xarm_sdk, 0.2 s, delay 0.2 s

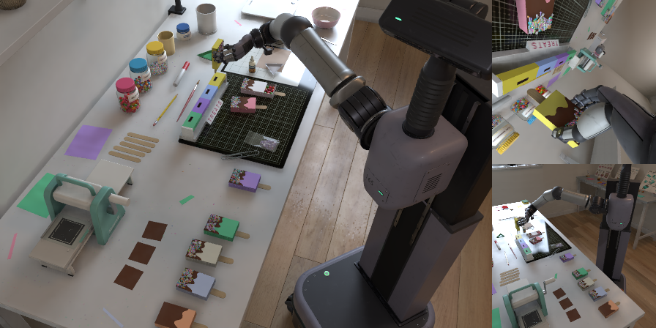R 219 -718 173, 68 -68 -27, 70 71 -5, 51, tips 15 7 105, 18 70 106, 3 70 105, -11 69 102. Base. Camera 712 510 1122, -28 -59 -75, -90 43 -1
arm.set_servo_cartesian([219.3, -718.0, 172.8, -170.2, 74.3, 144.9])
arm.set_gripper_position(535)
arm.move_thumb(15.5, 6.7, 105.2)
arm.move_index(17.6, 70.4, 106.3)
arm.move_middle(3.1, 69.8, 105.3)
arm.move_ring(-10.6, 69.4, 101.6)
base.move(0.0, 0.0, 0.0)

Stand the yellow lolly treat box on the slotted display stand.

arm.set_servo_cartesian([221.5, -723.0, 160.6, -170.1, 74.5, 144.7])
arm.set_gripper_position(378)
arm.move_thumb(15.0, 24.8, 103.7)
arm.move_index(17.6, 63.6, 105.6)
arm.move_middle(3.4, 64.5, 104.4)
arm.move_ring(-10.5, 66.9, 101.3)
base.move(0.1, 0.0, 0.0)
